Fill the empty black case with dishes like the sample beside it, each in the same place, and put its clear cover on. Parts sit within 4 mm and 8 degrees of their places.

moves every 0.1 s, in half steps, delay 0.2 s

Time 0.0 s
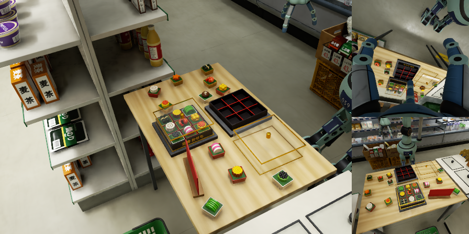C542 R611654558501600499530499404142t500418647i571541647m429541647e688576520

hold
B503500501
B512500503
B525501506
B537502509
B547502512
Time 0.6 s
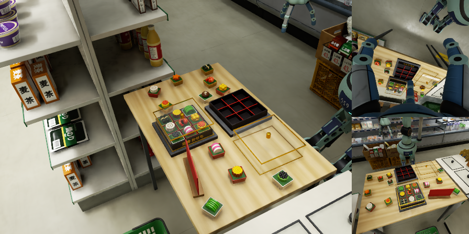C542 R609654557500600499530499405142t500418647i571541647m429541647e686576519

B555503514
B561503515
B565503516
B565503516
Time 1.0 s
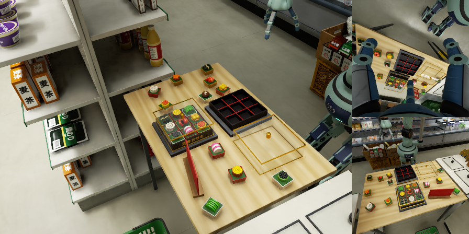C542 R587654546500600499534499406142t500418647i571541647m429541647e668576512

B563503516
B558503515
B552503513
B544502511
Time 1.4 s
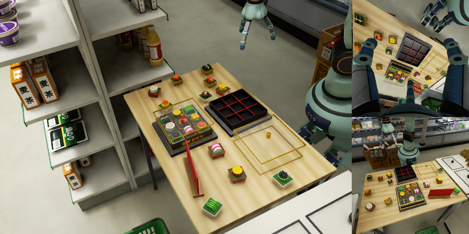C542 R559654531501600499538499408142t500418647i571541647m429541647e642576501

B532501508
B521501505
hold
hold
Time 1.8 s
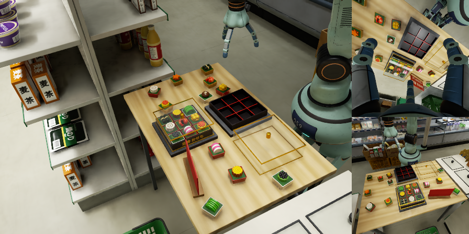C542 R542654521501600500541499409142t500418647i571541647m429541647e625576493

hold
hold
hold
hold
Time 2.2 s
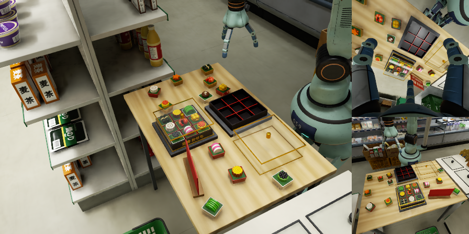C542 R543654521501600499541499409142t500418647i571541647m429541647e623576492

hold
hold
R497506508500502500500t500511500i491495500m509495500
R495514516500504500500t500512500i490494500m510494500
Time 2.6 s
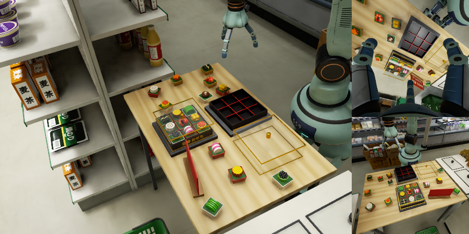C542 R542654520501600499541499409142t500418647i571541647m429541647e623576492

R490526531500508500500t500511500i491495500m509495500
R487534544500512500500t500507499i491495499m509495499
R483542553500516500500t500506500i491495500m509495500
R481546557500520500500t500505500i491495500m509495500
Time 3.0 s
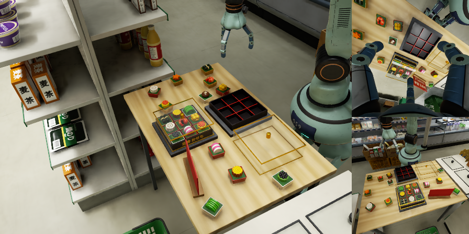C542 R541658525501600499537499407122t500431647i560535647m440535647e620576492

R480548558502524501500t500506500i490494500m510494500
R482548559502526501500t500507500i490494500m510494500
R482548559502526501500t500508500i490494500m510494500
R482548559502528501500t500508500i490494500m510494500
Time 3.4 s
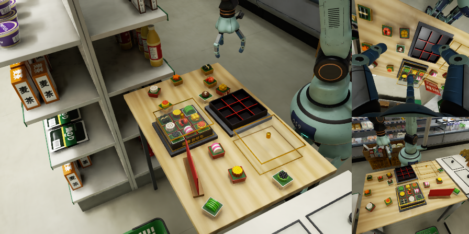C542 R537667536501600499524499403103t500437647i550529647m450529647e611577497

R481548557502528501500t500508500i491495500m509495500
R482548559502528501500t500508500i496498500m504498500
R482546559500526500500t500508500i497498500m503498500
R483548558500526500500t500502500i495497499m505497499
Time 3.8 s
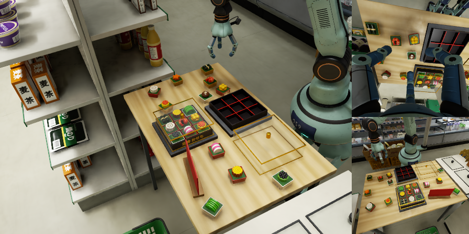C542 R533678550500600499501499400075t500449647i537521647m463521647e600581504

R480548558502528501500t500511498i483490495m517490495
R480548558502528501500t500505500i500500499m500500499
R482548559502528501500t500502500i503502501m497502501
R482548559502526501500t500500501i508505502m492505502
